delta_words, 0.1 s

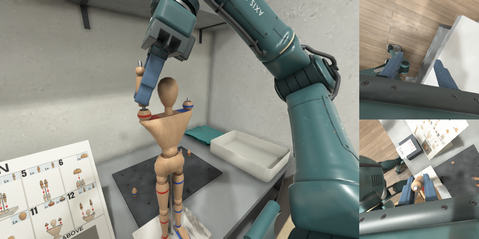R -61 44 239, -38 91 -14, -32 1 95, 19. L -490 362 -305, -1 100 1, -72 -1 69, 66. Base. Head -40 20. Camera 463, 0 34 94, 100 0 0

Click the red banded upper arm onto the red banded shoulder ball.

R down 3 tipaway 0 close 19 B500500500 E500500
